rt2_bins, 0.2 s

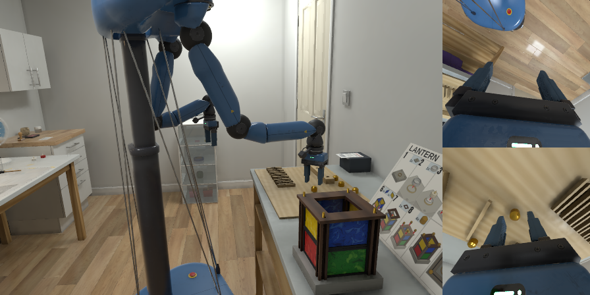R 531 -311 57, -1 0 -100, -50 87 1, 46. L 271 244 148, 0 0 -100, 0 100 0, 94. Base. Camera -248 -1283 512, 34 91 -24, 93 -36 -5

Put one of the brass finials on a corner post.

0 131 127 114 128 128 128 130 128 128 128 128 128 128 0 128 128 128
